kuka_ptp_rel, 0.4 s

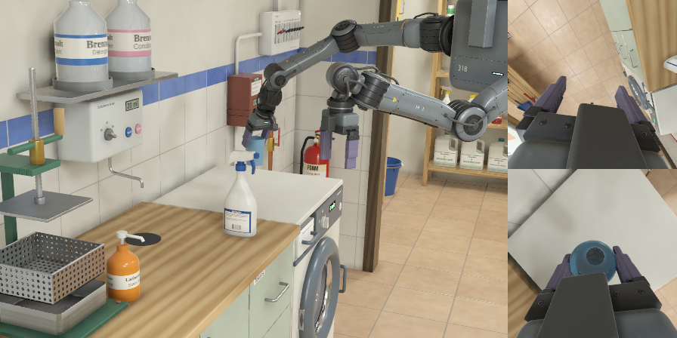R joints 82 75 -118 59 -49 -9 162, 391 -790 182, 6 -43 -90, -99 -15 0, 75. L joints 50 -14 -8 63 -8 -114 23, 638 62 339, 0 0 -100, 0 -100 0, 94. Torso joints 716. Base. Camera 1694 1459 776, -48 -84 -26, -87 50 2

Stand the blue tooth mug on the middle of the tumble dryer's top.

R: PTP_REL {A1 -21.54, A2 -9.28, A3 13.32, A4 -16.72, A5 7.87, A6 5.24, A7 -2.98}
R: GRIP(64.8)
